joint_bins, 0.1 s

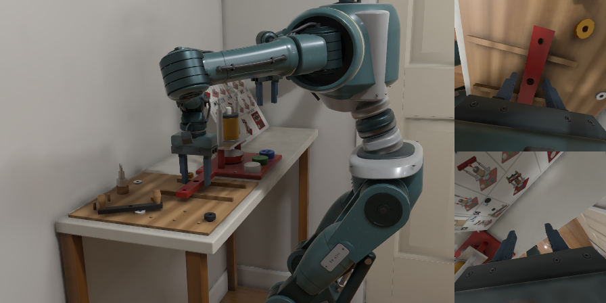R joints 104 85 -106 122 -90 87 -114, 349 -370 152, 0 0 -100, -48 -88 0, 59. L joints 85 50 -109 118 -104 72 -19, 374 191 38, 0 0 -100, 100 0 0, 52. Torso joints 354. Base. Camera -170 1353 455, 35 -90 -26, -93 -36 -3

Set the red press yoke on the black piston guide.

128 128 128 128 128 128 128 137 128 128 128 128 128 128 128 32 128 128 128 128
